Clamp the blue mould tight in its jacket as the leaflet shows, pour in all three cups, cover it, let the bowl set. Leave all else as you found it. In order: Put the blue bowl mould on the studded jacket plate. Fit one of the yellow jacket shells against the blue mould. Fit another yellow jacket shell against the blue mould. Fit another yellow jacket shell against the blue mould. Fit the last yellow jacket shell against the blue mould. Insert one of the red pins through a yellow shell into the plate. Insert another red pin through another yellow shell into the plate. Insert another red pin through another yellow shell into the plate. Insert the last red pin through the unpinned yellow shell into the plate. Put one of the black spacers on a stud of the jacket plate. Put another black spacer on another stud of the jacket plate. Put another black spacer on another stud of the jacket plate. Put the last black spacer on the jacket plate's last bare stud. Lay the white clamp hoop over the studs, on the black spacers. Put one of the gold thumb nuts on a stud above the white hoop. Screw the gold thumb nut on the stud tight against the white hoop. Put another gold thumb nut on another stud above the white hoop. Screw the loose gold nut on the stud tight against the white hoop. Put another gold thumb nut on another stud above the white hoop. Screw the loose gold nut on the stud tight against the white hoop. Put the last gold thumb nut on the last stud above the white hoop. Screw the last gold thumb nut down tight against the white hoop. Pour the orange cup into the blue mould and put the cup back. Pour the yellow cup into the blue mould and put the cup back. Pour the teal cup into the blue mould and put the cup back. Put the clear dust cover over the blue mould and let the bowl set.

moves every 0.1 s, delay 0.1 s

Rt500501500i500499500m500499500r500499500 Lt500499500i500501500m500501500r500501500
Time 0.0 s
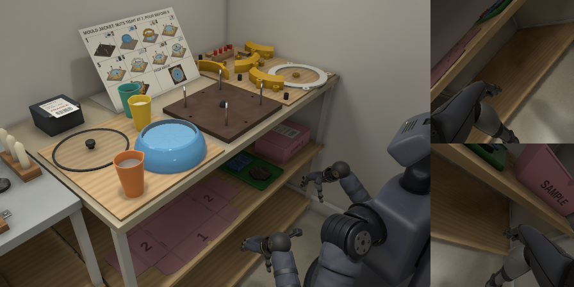C535 R606769541500600500447500585096t515488623i521606624m504606625r487607622l472604602e667764475 L537771455500600500553500415096t515512623i521394624m504394625r487393622l472396602e558747358

R506500500502500501500t500509501i500491501m500491500r500491500l500493504e511501501 L503501504502500501500t500491501i500509501m500509500r500509500l500507504
R515501500504500502500t500511501i500487501m500488500r500488500l500491505e528503501 L509502511504500502500t500489501i500513501m500512500r500512500l500509505
R528502499507500504500t500515501i500486501m500488500r500488500l501491504e551503501 L516503519507500504500t500485501i500514501m500512500r500512500l501509504
R539502499509500506500t500513500i500488500m500488500r500488500l501490504e571499498 L522504527510500506500t500487500i500512500m500512500r500512500l501510504
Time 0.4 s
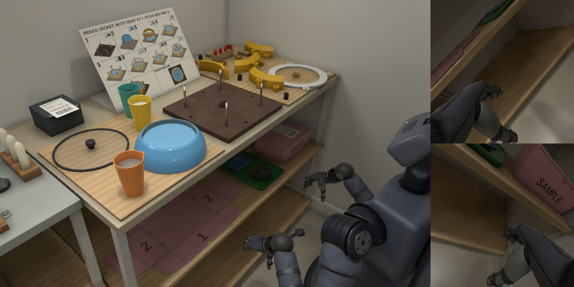C535 R610769541498600504447495585083t515498624i521594625m504596625r488597622l472597606e673765475 L539772459498600504553505415083t515502624i521406625m504404625r487403622l472403606e560748359

R545503499511500508500t500512500i500489500m500488500r500488500l500492503e574494484 L525506531512500508500t500488500i500511500m500512500r500512500l500508503
R546504499512500508500t500513500i500489500m500488500r500488500l500491502e567488468 L526508532513500508500t500487500i500511500m500512500r500512500l500509502
R539505499512500508500t500505500i500495500m500489500r500490500l500489500 L522511526513500508500t500495500i500505500m500511500r500511500l500511500
R529506499513500508500t500503500i500495500m500495500r500495500 L516513518513500508500t500497500i500505500m500505500r500505500
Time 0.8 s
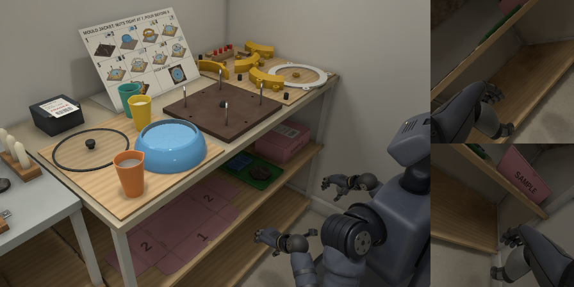C535 R629770541487597521449475582053t515513624i521580626m504582625r488582622l473585610e703762468 L550775473487597522551526418053t515487624i521420626m504418625r488418622l473415610e574755364

R518506499511500507500t500503500i500497500m500496500r500497500l500498499 L510514510511500507500t500498500i500503500m500504500r500503500l500503499
R508505499508500505500l500499500 L505512503508500505500t500497500l500501500
R502504499505500503500t500506499i500496499m500497499 L501508500504500503500t500494499i500504499m500503499
Rt501522496i500488498m500493499r500499500 L500503500502500501500t501477496i500513498m500507499r500501500
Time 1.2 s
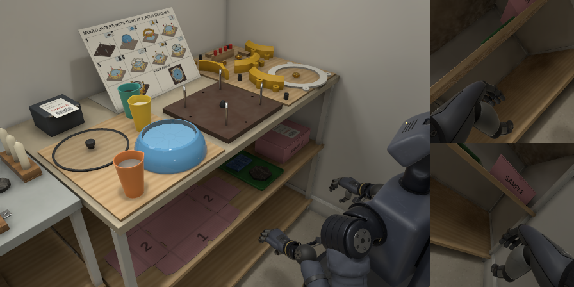C535 R635772541478591535452459577045t515516624i521577626m504576625r488578622l473580609e716757455 L553780477478591535548541423046t515484624i521423626m504424625r488422622l472421609e588754362

Rt500500501i500501500m500501500 Lt500499500i500499500m500499500
Rt500495501i500504501m500502501 Lt500505501i500496501m500498501
Li500493501
Ri500502500m500501500 Lm500499500
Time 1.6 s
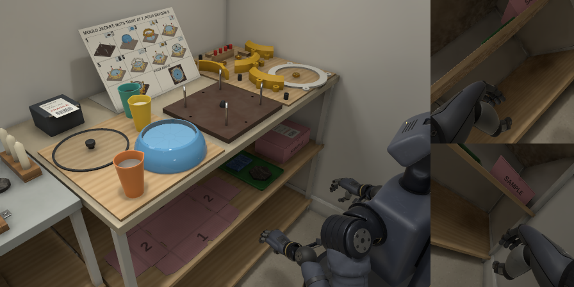C535 R635773541478591536452458577041t515520625i521575626m504576625r488577622l473579609e716757453 L553780477478591536548542423040t515480624i521425626m504424625r488423622l473421609e589754362

R500499500t500498500 L499499500
R500496500e499497499 L500497500e497497499
R500493500e500493499 L500493500e497493499
R500490500e500489500 L500490500e499489500
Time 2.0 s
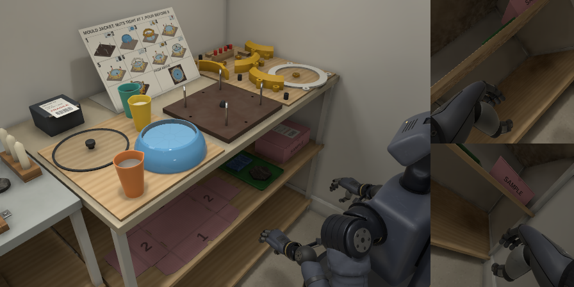C535 R635771541478591536452458577044t515517625i521576625m504576625r488577622l473579609e715756453 L553779477478591536548542423043t515482624i521424626m504424625r488423622l473421609e589753361

R500488500e500487500 L500487500e500487500
R500484500e500484500 L500484500e501484500
R500481500e500481500 L500481500e500481500
R500478500e500479500 L500478499e500479500
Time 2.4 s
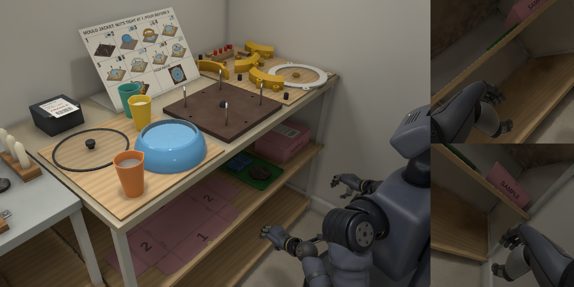C535 R635765541478591536452458577044t515517625i521576625m504576625r488577622l473579609e715751453 L553773477478591536548542423043t515482624i521424626m504424625r488423622l473421609e588748361

R500476500e500479501 L500476500e499479500
R500474500e500479502 L500475500e499480501
R500476500e500480501 L500476500e499480501
R500480500e500480500 L500479500e500480500
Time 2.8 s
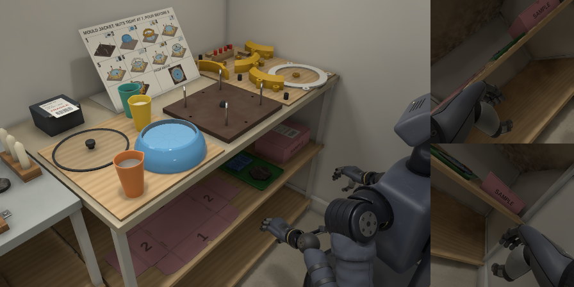C535 R635754541478591536452458577044t515517625i521576625m504576625r488577622l473579609e716742453 L553762477478591536548542423043t515482624i521424626m504424625r488423622l473421609e588738361

R500481500e500480500 L500481500e500480500
R500480500e500480500 L500481500e500480500
R500481500e500480499 L500481500e500480500
R500481500e500480500 L500480500e500480500
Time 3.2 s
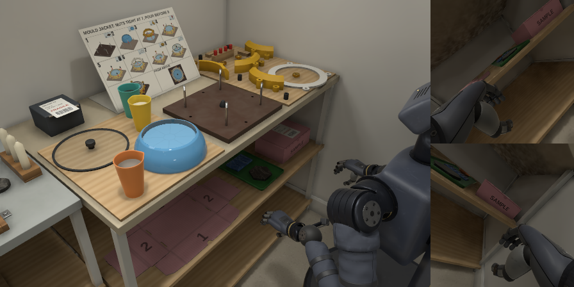C535 R635745541478591536452458577044t515517625i521576625m504576625r488577622l473579609e716733454 L553753477478591536548542423043t515482624i521424626m504424625r488423622l473421609e588730361

R500481500e500480500 L500481500e500480500
R500479500e500480500 L500480500e500480500
R500480500e500480500 L500480500e500480500
R500481500e500480500 L500480500e501480500
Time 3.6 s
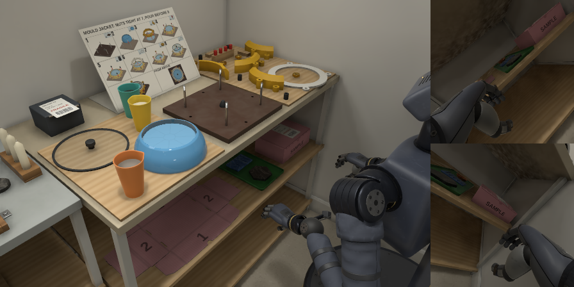C535 R635737541478591536452458577044t515517625i521576625m504576625r488577622l473579609e715724454 L553744477478591536548542423043t515482624i521424626m504424625r488423622l473421609e588721361

R500480500e500480500 L500479500e500480500
R500479500e500480500 L500480500e500480500
R500480500e500480500 L500480500e500480500
R500480500e500480500 L500481500e500480500
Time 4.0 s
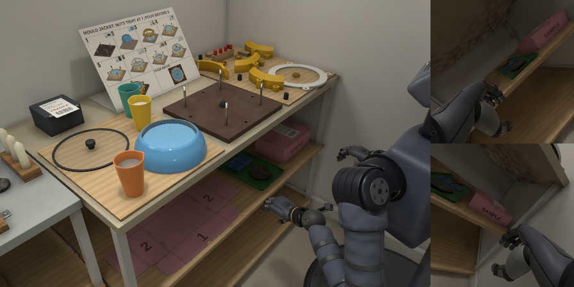C535 R635728541478591536452458577044t515517625i521576625m504576625r488577622l473579609e716715454 L553735477478591536548542423043t515482624i521424626m504424625r488423622l473421609e588712361

R500480500e500480500 L500481500e500480500
R500480500e500480500 L500481500e500480500
R500481500e500480499 L500480500e500480500
R500481500e500480499 L500480500e501480500
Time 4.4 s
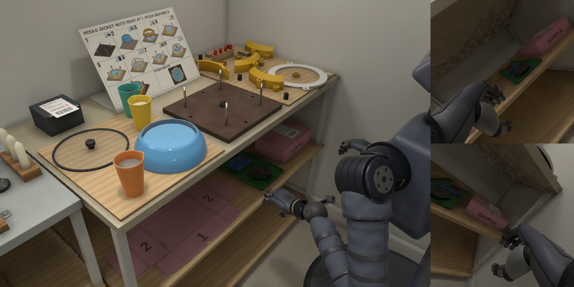C535 R635719541478591536452458577044t515517625i521576625m504576625r488577622l473579609e716706454 L553727477478591536548542423043t515482624i521424626m504424625r488423622l473421609e588703361

R500479500e500480500 L500479500e500480500
R500479500e500480500 L500479499e500480500
R500480500e500480500 L500480500e500480500
R500481500e500480500 L500481500e500480500
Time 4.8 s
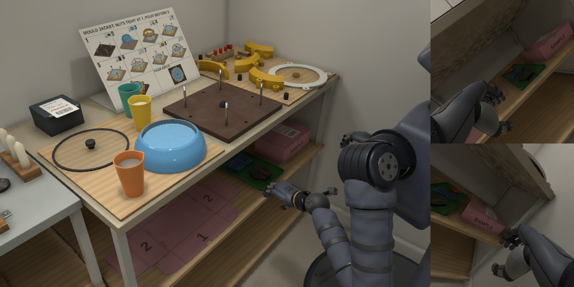C535 R635710541478591536452458577044t515517625i521576625m504576625r488577622l473579609e715698454 L553718477478591536548542423043t515482624i521424626m504424625r488423622l473421609e588694361

R500480500e500480500 L500480500e500480500
R500481500e500480500 L500481500e500480500
R500480500e500480500 L500480500e500480500
R500479500e500480500 L500479500e500480500
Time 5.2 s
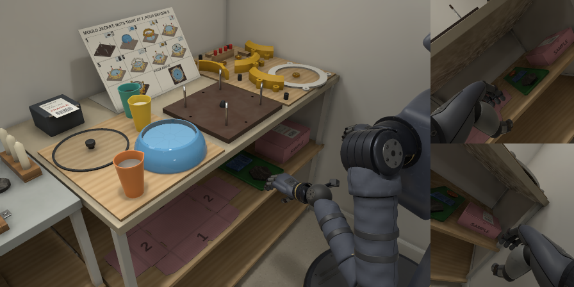C535 R635702541478591536452458577044t515517625i521576625m504576625r488577622l473579609e715689454 L553709477478591536548542423043t515482624i521424626m504424625r488423622l473421609e588686361

R500479500e500480500 L500479500e500480500
R500480500e500480500 L500480500e500480500
R500481500e500480500 L500481500e500480500
R500481500e500480500 L500481500e500480500
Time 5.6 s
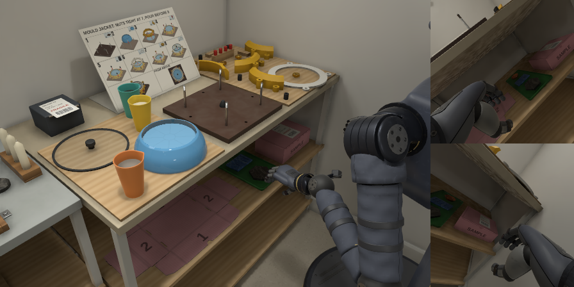C535 R635694541478591536452458577044t515517625i521576625m504576625r488577622l473579609e715680454 L553701477478591536548542423043t515482624i521424626m504424625r488423622l473421609e588677361

R500480500e500480500 L500480500e500480500
R500480500e500480500 L500480500e500480500
R500481500e500480499 L500481500e500480500
R500481500e500480499 L500481500e500480500
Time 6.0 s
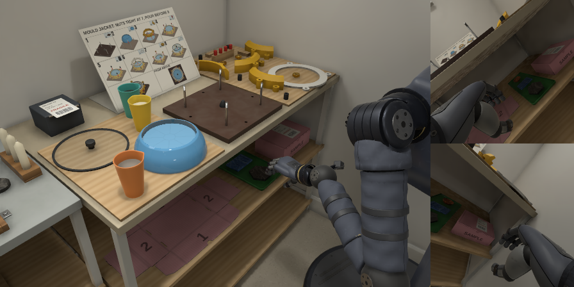C535 R635684541478591536452458577044t515517625i521576625m504576625r488577622l473579609e716671454 L553692477478591536548542423043t515482624i521424626m504424625r488423622l473421609e588668361

R500480500e500480500 L500480500e500480500
R500481500e500480499 L500481500e501480500
R500484500e500479498 L500485500e502480500
R500488500e500482498 L500488500e502483500
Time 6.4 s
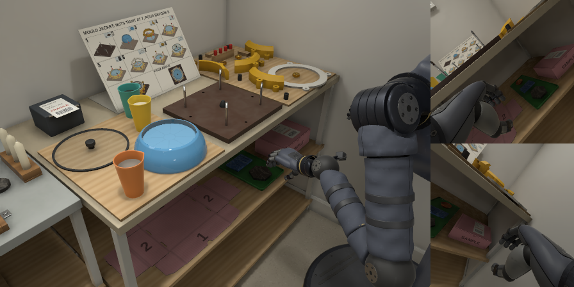C535 R635676541478591536452458577044t515517625i521576625m504576625r488577622l473579609e715662453 L553683477478591536548542423043t515482624i521424626m504424625r488423622l473421609e588659361

R500492500e500489499 L500491500e501489500
R500495500e500494500 L500494500e500495500
R500497500e500498500
hold
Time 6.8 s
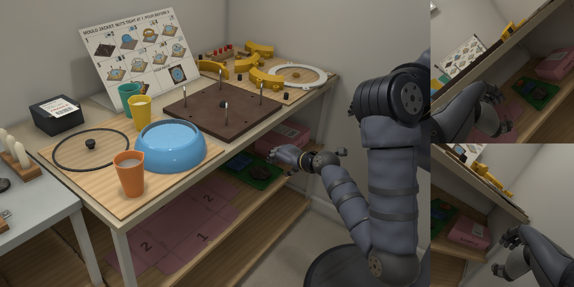C535 R635673541478591536452458577044t515517625i521576625m504576625r488577622l473579609e715657453 L553680477478591536548542423043t515482624i521424626m504424625r488423622l473421609e589654361

hold
R500498500 L500498500
R500495500e500496500 L500496500e499496500
R500491500e500492500 L500492500e499492500
R500488500e500488500 L500488500e500488500
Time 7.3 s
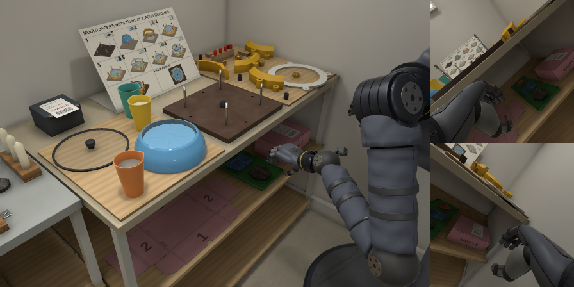C535 R635672541478591536452458577044t515517625i521576625m504576625r488577622l473579609e715656453 L553679477478591536548542423043t515482624i521424626m504424625r488423622l473421609e588653361

R500485500e500484500 L500484500e500484500
R500481500e500480500 L500480500e500481500
R500477500e500479501 L500477500e500479500
R500474500e500479502 L500474500e499479500
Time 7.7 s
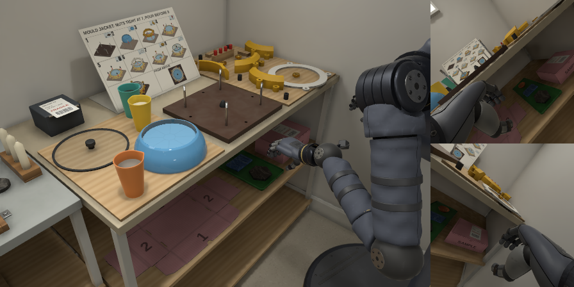C535 R635665541478591536452458577044t515517625i521576625m504576625r488577622l473579609e715650453 L553673477478591536548542423043t515482624i521424626m504424625r488423622l473421609e588646361

R500474500e500479502 L500474500e499479500
R500478500e500479501 L500478500e500479500
R500479500e500479500 L500479500e500479500
R500479500e500479500 L500479500e500479500
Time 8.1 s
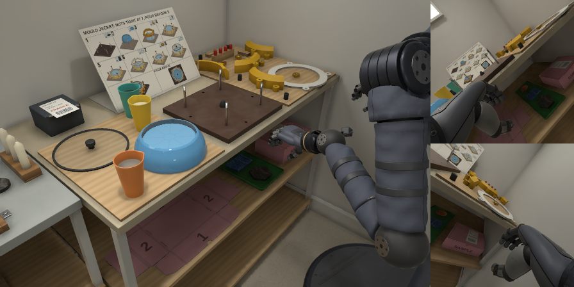C535 R635654541478591536452458577044t515517625i521576625m504576625r488577622l473579609e716640454 L553662477478591536548542423043t515482624i521424626m504424625r488423622l473421609e588637361

R500478500e500479500 L500479500e500479500
R500480500e500479500 L500480500e500479500
R500480500e500479500 L500480500e500479500
R500479500e500479500 L500478500e500479500
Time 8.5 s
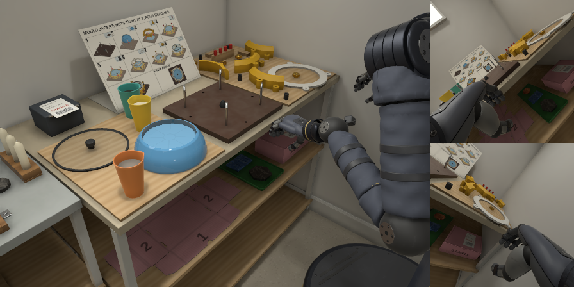C535 R635645541478591536452458577044t515517625i521576625m504576625r488577622l473579609e716631454 L553653477478591536548542423043t515482624i521424626m504424625r488423622l473421609e588628361

R500479500e500479500 L500479500e500479500
R500478500e500479500 L500479500e500479500
R500479500e500479499 L500480499e500479500
R500479500e500479500 L500478499e500479500
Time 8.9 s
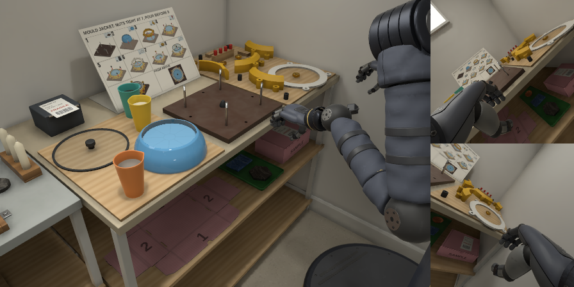C535 R635636541478591536452458577044t515517625i521576625m504576625r488577622l473579609e716622454 L553643477478591536548542423043t515482624i521424626m504424625r488423622l473421609e588619362

R500480500e500479500 L500479500e500480500
R500479500e500479500 L500479500e500480501
R500480500e500479500 L500480500e500480500
R500479500e500480500 L500479500e500480500
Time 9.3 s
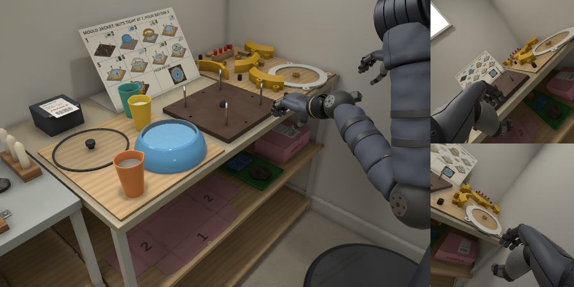C535 R635627541478591536452458577044t515517625i521576625m504576625r488577622l473579609e716613454 L553634477478591536548542423043t515482624i521424626m504424625r488423622l473421609e588609361

R500480500e500480499 L500481500e500480500
R500480500e500480499 L500480500e500480500
R500480500e500480500 L500480500e500480500
R500480500e500480500 L500480500e500480500
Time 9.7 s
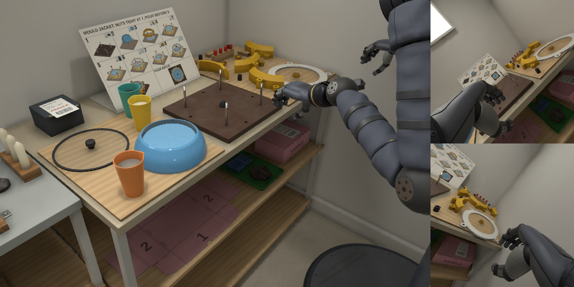C535 R635618541478591536452458577044t515517625i521576625m504576625r488577622l473579609e715604454 L553625477478591536548542423043t515482624i521424626m504424625r488423622l473421609e588601361

R500479500e500480500 L500480500e500480500
R500481500e500480500 L500481500e500480500
R500481500e500480499 L500481500e501480500
R500480500e500480500 L500479500e500480500
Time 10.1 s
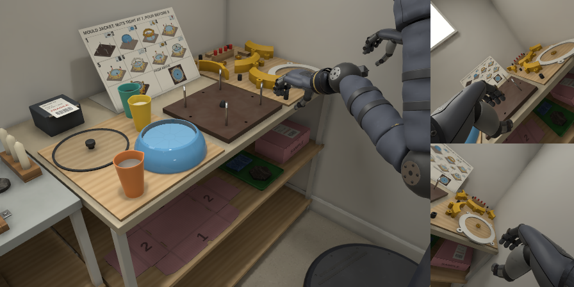C535 R635609542478591536452458577044t515517625i521576625m504576625r488577622l473579609e715595454 L553617477478591536548542423043t515482624i521424626m504424625r488423622l473421609e588592361

R500479500e500480500 L500479500e500480500
R500480500e500480500 L500481500e500480500
R500483500e500480499 L500483500e501480500
R500487500e500480497 L500486500e502480500
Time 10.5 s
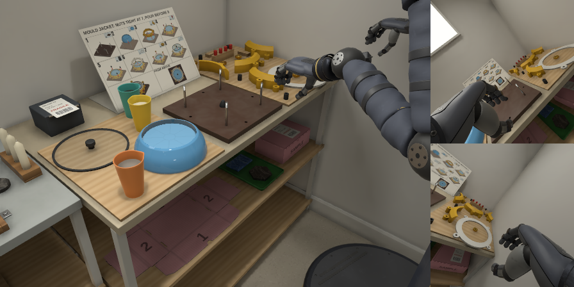C535 R635600541478591536452458577044t515517625i521576625m504576625r488577622l473579609e715586454 L553608477478591536548542423043t515482624i521424626m504424625r488423622l473421609e588583361

R500491499e500485498 L500491500e501486500
R500495499e500493499 L500495500e500493500
R500498500e500499500
Re500501501
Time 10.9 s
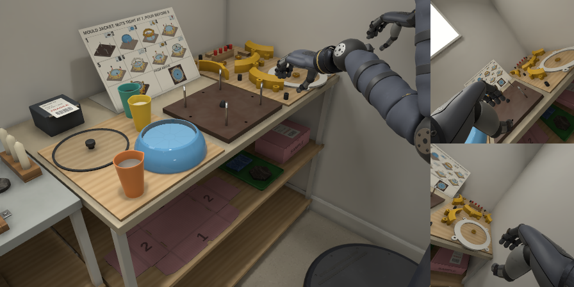C535 R635596541478591536452458577044t515517625i521576625m504576625r488577622l473579609e715580453 L553604477478591536548542423043t515482624i521424626m504424625r488423622l473421609e588577361

hold
hold
hold
B501500502
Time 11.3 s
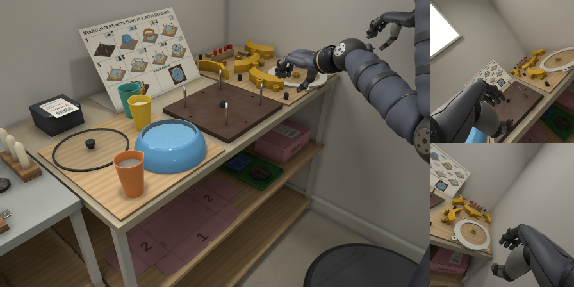C535 R635596541478591536452458577044t515517625i521576625m504576625r488577622l473579609e715580453 L553604477478591536548542423043t515482624i521424626m504424625r488423622l473421609e588577361

B506500511
B514500524
R498500502 B521501538
R496501503 L497501502 B528501549
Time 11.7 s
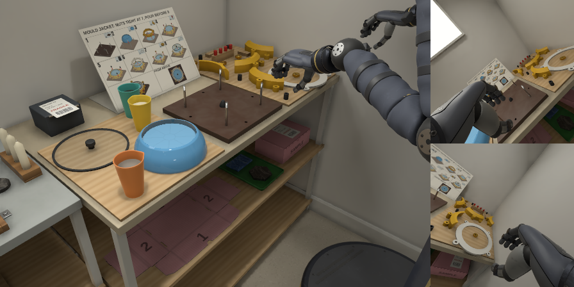C535 R628596544476591535449458575044t515517625i521576625m504576625r488577622l473579609e713580458 L549603475476590535551543425043t515482624i521424626m504424625r488423622l473421609e589577362

B533502558
B538502566
L499500499 B541503571
B542503573
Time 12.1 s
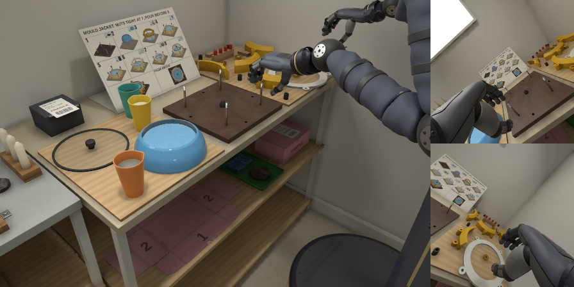C535 R595596552470591529436458564044t515517625i521576625m504576625r488577622l473579609e696580481 L530603470470591530564543436043t515482624i521424626m504424625r488423622l473421609e591577365

B542503573
R499500499 B541503571
B539503567
B535502560
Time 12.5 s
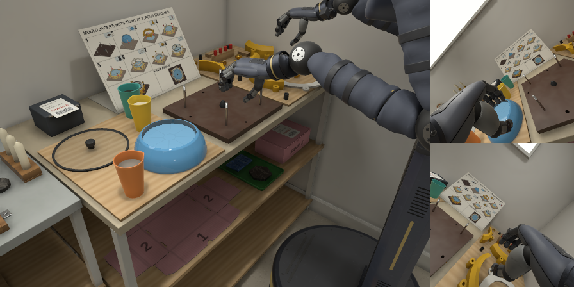C535 R555596553464591522423458548044t515517625i521576625m504576625r488577622l473579609e670580506 L510603458464591522577542452043t515482624i521424626m504424625r488423622l473421609e593577369

B530502550
B523501541
R502498500 L502499500 B516501529
R503498500 B509501516
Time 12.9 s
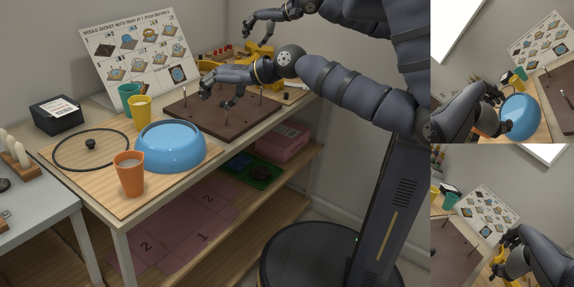C535 R529596548462591517417458536044t515517625i521576625m504576625r488577622l473579609e647581520 L498604449461591517583542464043t515482624i521424626m504424625r488423622l473421609e594577373

R504499500 B503501509
L502499500 B500501517
R501499500 B500501535
R499499499 B500501552
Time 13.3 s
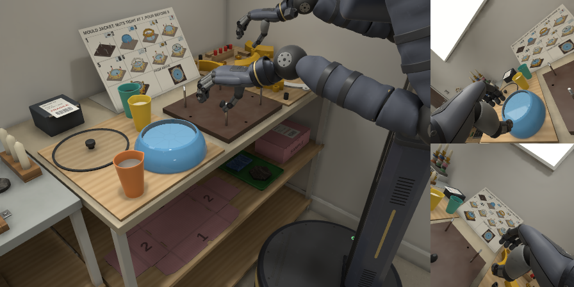C535 R524596545461591515415458532044t515517625i521576625m504576625r488577622l473579609e643580523 L498603444460591515585542468043t515482624i521424626m504424625r488423622l473421609e595577374

B500501559
R498500499 B500501557
B500501548
B499501533
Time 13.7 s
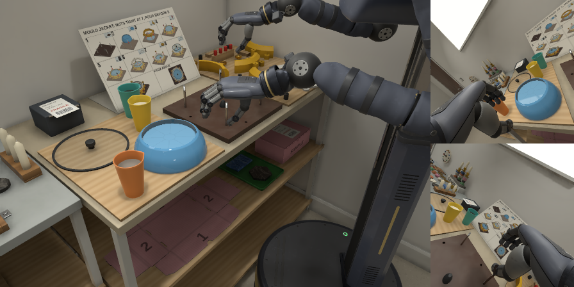C535 R508596530459591508411458517044t515517625i521576625m504576625r488577622l473579609e630580529 L500603426458591508589542483043t515482624i521424626m504424625r488423622l473421609e608577374

hold
R502500501 L500500501
R501500501
hold
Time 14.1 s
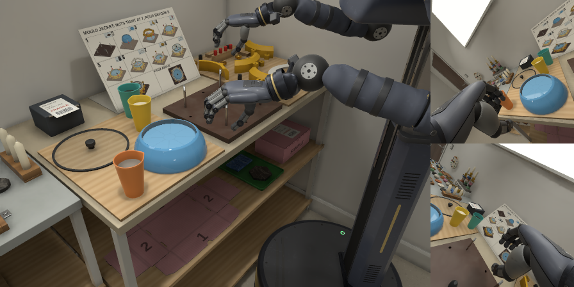C535 R506596527459591506410458514044t515517625i521576625m504576625r488577622l473579609e625580530 L502603422458591507589542486043t515482624i521424626m504424625r488423622l473421609e613577374

hold
hold
R497502495501496499500t500503500i500497500m500497500r500497500l500497500 L497501501499504499500t500498500i500503500m500503500r500503500l500503500 B500500500
R493504489501492498500t501514498i500493499m500497499 L492502502498509499500t500488498i500506499
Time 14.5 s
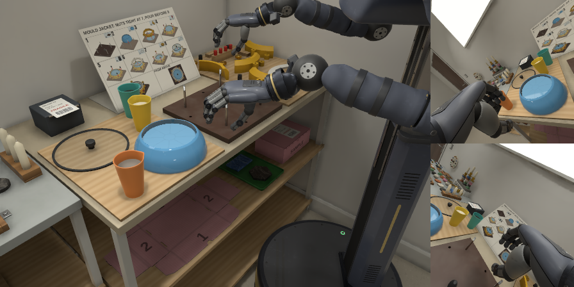C535 R506596527459591506410458513044t515517625i521576625m504576625r488577622l473579609e626580530 L502604423458591507589542485043t515482624i521424626m504424625r488423622l473421609e612577374

R488507483502488496500t500503500i500497500m500498500 L487503503497513498500t500498500i500502500
R484509478503484495500t501516497i500492499m500495499 L484504503496516498500t501487497i500507498m500503499
R483509476503483494500t499495501i500502501m500500501 L484505503496517497500t500504501i500499500m500500501
R484509476503483494500 L484505504496518497500m500499500
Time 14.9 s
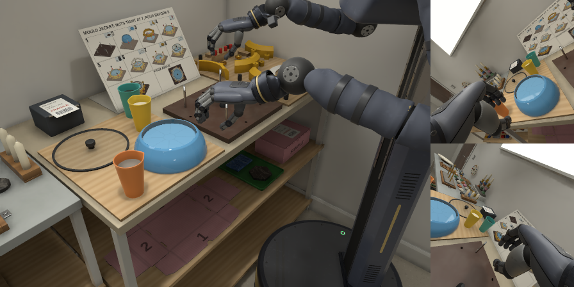C535 R502599520462593502407462497031t516526624i521571625m504573625r488574622l472576609e618580539 L497605424462592510586539468032t515475624i521429625m504427625r488426622l472424609e599577361

R485508477503482495500 L484504505496518497500i500496501
R484508477502482495500t500496500 L484503504496518498500
R484509476502482495500 L484504504496518498500
R484509476503483495500 L484504504496518497500t500501500
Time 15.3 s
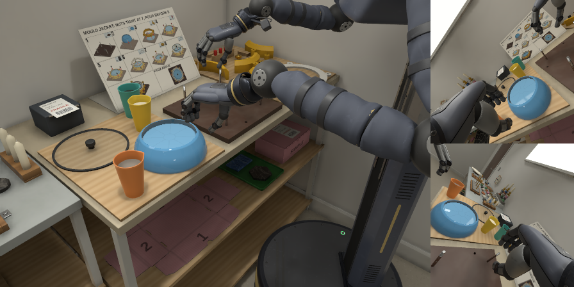C535 R494603508471596497410472467038t515521624i521573626m504573626r488574622l472576609e603579550 L489607426469594513574532441037t515479625i521427625m504426625r488426622l472424609e577570346

R484509476503483494500 L483504504496518497500
R484508475503482494500 L483504504496518497500
R484508476502482495500 L484504504496518497500
R484508476502483495500 L484504505496518497500
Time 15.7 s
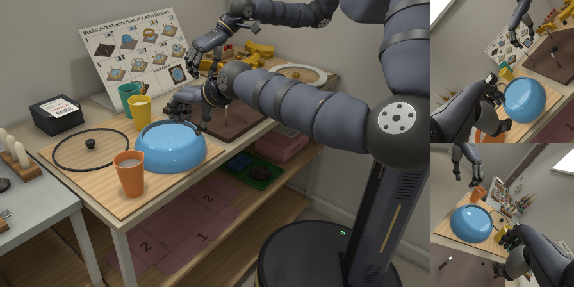C535 R487607497481598496420482443038t515521624i521573626m504573626r488574622l472576609e585576553 L482609428477596514556525421038t515480625i521427625m504426625r488426622l472424609e556559339

R484509476503483495500 L484504505496517497500
R484509475503483495500 L484503505496517498500
R484508475502483495500 L484504505496518498500
R484508475502482495500 L484504505496518497500
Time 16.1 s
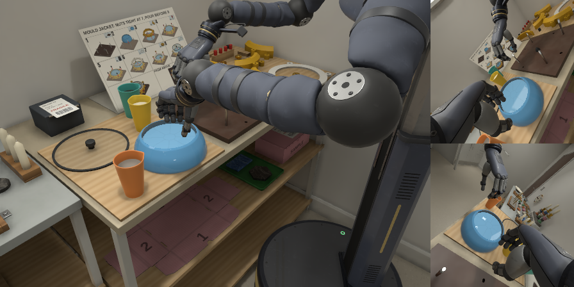C535 R480612487490599497436491424038t515521624i521573626m504573626r488574622l472576609e568574550 L475611430484598512534517407038t515480625i521427625m504426625r488426622l472424609e540552340

R484509476503483495500 L484503506496518497500
R485508477503484495500 L484503506496518497500
R488506481502487496500 L485504506496518497500
R492504486501491497500 L485504505496518498500
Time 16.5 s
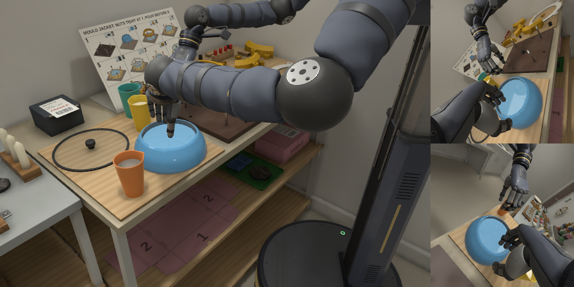C535 R474615476498600499457498410038t515521624i521573626m504573626r488574622l472576609e552570542 L468613432491599509508510401038t515480625i521427625m504426625r488426622l472424609e529551349

R496502493501495499500 L484504505496518498500
L484504506495518498500
L485504506495518498500
L485504505496517498500
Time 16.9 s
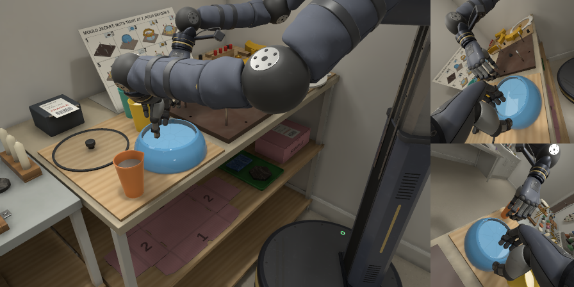C535 R472616474500600500463500407038t515521624i521573626m504573626r488574622l472576609e546568537 L462615434497600504481504402038t515480625i521427625m504426625r488426622l472424609e518552362

L488503504497513498500
L491502503497509499500
L496501501498505499500
hold
